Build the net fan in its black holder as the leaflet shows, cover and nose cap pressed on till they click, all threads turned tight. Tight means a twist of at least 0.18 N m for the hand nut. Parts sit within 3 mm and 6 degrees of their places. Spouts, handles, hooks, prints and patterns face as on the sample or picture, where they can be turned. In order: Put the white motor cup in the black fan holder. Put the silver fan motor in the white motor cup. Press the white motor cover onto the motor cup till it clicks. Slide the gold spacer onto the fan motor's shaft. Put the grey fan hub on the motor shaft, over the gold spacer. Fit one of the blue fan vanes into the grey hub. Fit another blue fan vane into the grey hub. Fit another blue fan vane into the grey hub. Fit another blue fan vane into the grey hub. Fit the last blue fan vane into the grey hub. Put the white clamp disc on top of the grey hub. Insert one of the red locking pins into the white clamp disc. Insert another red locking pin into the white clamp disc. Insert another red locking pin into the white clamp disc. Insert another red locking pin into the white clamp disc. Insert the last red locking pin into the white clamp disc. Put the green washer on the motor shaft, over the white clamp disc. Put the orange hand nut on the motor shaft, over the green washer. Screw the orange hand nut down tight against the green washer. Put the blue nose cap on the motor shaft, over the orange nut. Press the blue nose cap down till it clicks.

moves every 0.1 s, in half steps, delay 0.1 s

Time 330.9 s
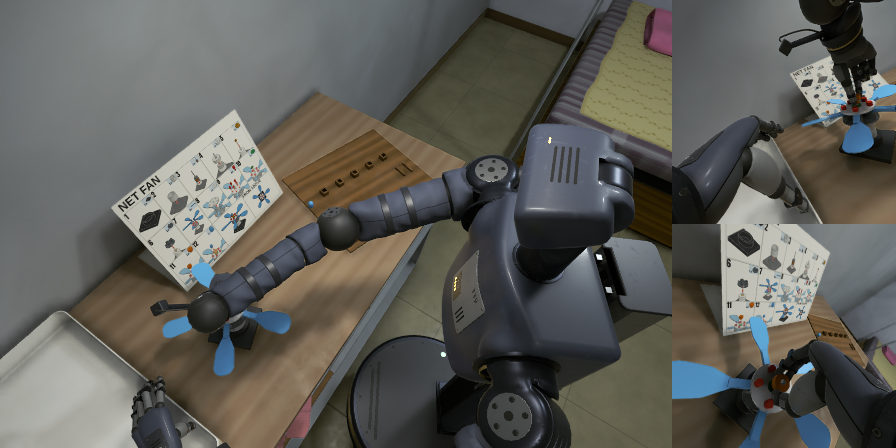C555 R445731359500600501500499600021t515529624i524564625m505564625r490543556l478541551e509682381 L426732302490582556560550438096t515512623i521394624m504394625r487393622l472396602e519700237

R500496500500446500500t500498500i500503500m500503500e490484575
R500498500500416500500t500497500i500503500m500503500e493480606
R504500503499396498500t500496500i500504500m500505500r500499502l500499503
R504500503499390498500m501505500r500497504e510486620
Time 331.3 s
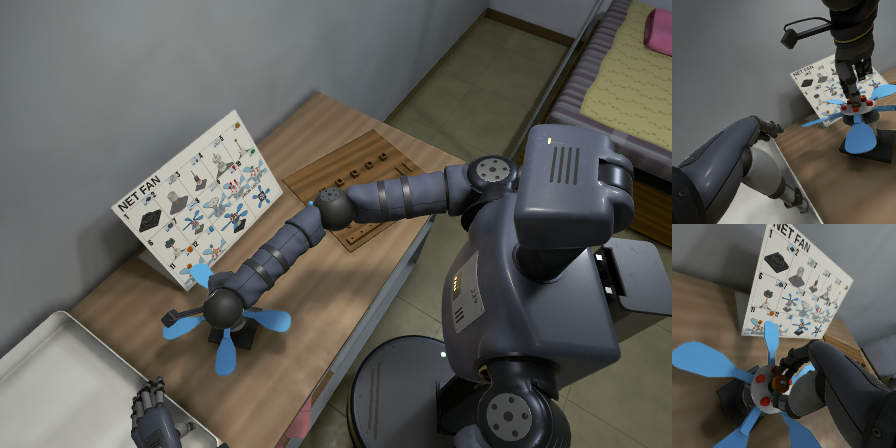C555 R444731358499600501463499593027t515526624i524568625m505568625r490543556l478541551e507679395 L426732301490582556560550438096t515512623i521394624m504394625r487393622l472396602e519700237

R503500501499388498500i500502500m501503500r500498506l501498506
R502500499500386500500m501500500r500500504
R500498500498386501500i500501500r500500502l500500503
R501498502497388499500r500500502l500500502
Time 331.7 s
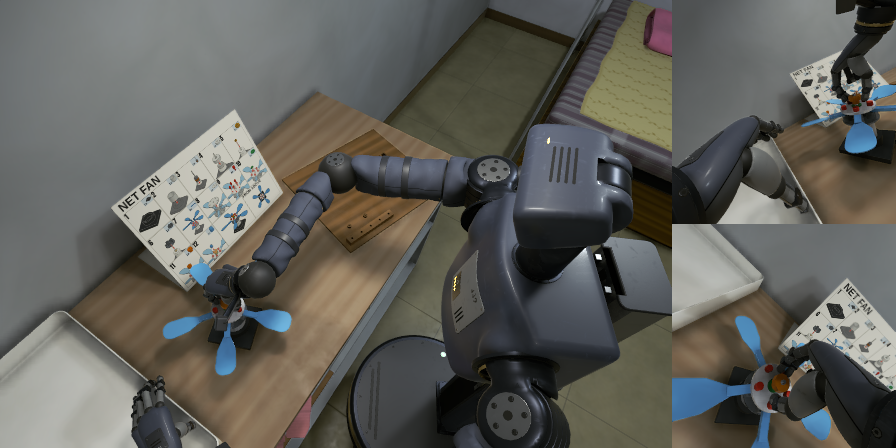C555 R445731359500600501407500536034t515523624i524571625m506572625r490540562l478539557e510677419 L426732302490582556560550438096t515512623i521394624m504394625r487393622l472396602e519700237

R499498503497396499500r500500502
R498498501498406501500r500500502
R497498499498414501500r500500502l501500501
R496498500498418501500
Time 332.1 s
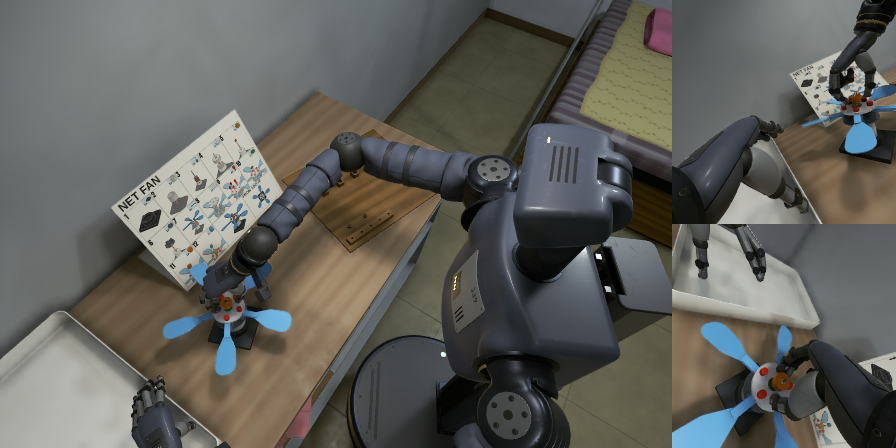C555 R446731359500600501408501461034t515523624i524572625m506571625r490540564l478539559e516676433 L426732302490582556560550438096t515512623i521394624m504394625r488393622l472396602e519700237

R495496503498422501500
R496498502498424501500
R498500501500422500500
R499500498500420500500
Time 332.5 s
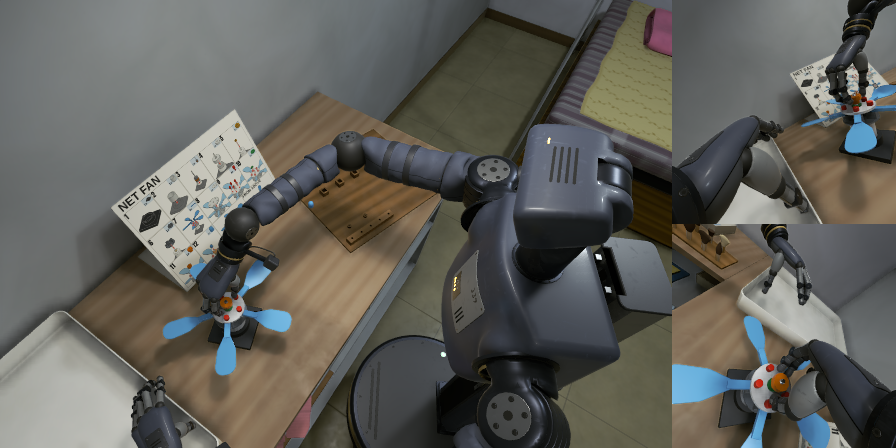C555 R445731359500600500444500417034t515523624i524572625m506571625r490540566l479539559e516677432 L426732302490582556560550438096t515512623i521394624m504394625r488393622l472396602e519700237

R499500498500418500500
R499500498500416500500
R500500500500416500500
R500498500500440500500
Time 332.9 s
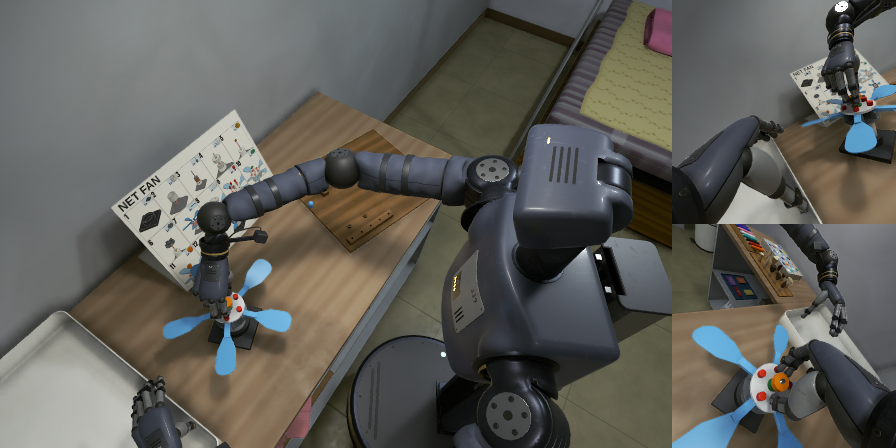C555 R445731359500600500500500400034t515523624i524572625m506571625r490540566l479539559e511679419 L426732302490582556560550438096t515512623i521394624m504394625r487393622l472396602e519700237

R502498499500472500500
R501500502
hold
Rt500501500i500498500m500498500
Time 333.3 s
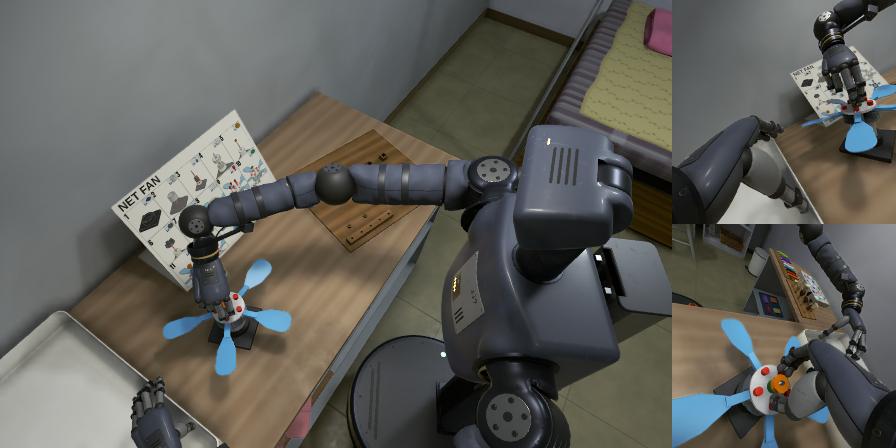C555 R445731359500600500527500404034t515523624i524572625m506571625r490540566l479539559e508677408 L426732302490582556560550438096t515512623i521394624m504394625r488393622l472396602e519700237

Rt500509500i500495500m500495500
Ri500495500
Rt500504500i500495500m500495500
R501498502t500498500i500495500m500499500
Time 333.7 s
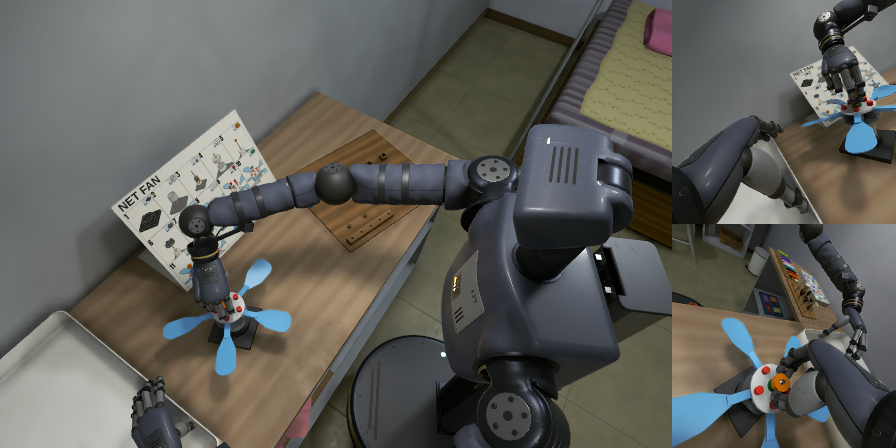C555 R445731359500600500527500404026t515527624i524568625m506568625r490540566l479539559e508677408 L426732302490582556560550438096t515512623i521394624m504394625r487393622l472396602e519700237

Rt500506498i499497499m500497499
Rt501517495i499495498m500494497r500500497l500500498
Rt502525492i498491497m499490496
Ri498489497m499489496r500500497l501500497
